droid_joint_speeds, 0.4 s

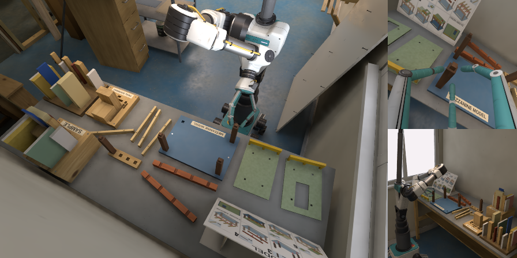R joints 128 4 -102 137 -121 92 39, 443 76 153, 79 15 -59, 16 -99 -3, 46, tips 0 -29 199, 26 15 199, -25 15 199. Torso joints 250. Base. Camera 945 200 927, -43 -30 -85, -51 86 -5

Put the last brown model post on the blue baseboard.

[0.22, 0.20, 0.27, -0.06, 0.34, -0.07, -0.29, 0.73, 0.000, 0.000, 0.000, 0.000, 0.000, 0.000, 0.000, 0.000, 0.000, -0.001, 0.000, 0.000, 0.000]
